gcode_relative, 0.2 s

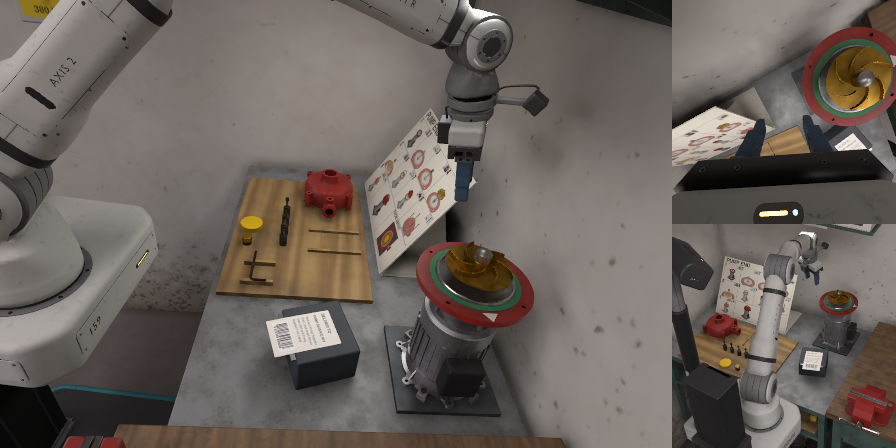R 714 176 321, 21 2 -98, -28 -96 -8, 51. Base. Camera 507 -429 637, 1 82 -58, 99 7 11

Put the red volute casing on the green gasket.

G91 G1 X-22.8 Y39.4 Z-15.7 A-1.0 B1.1 C2.1 S62.0
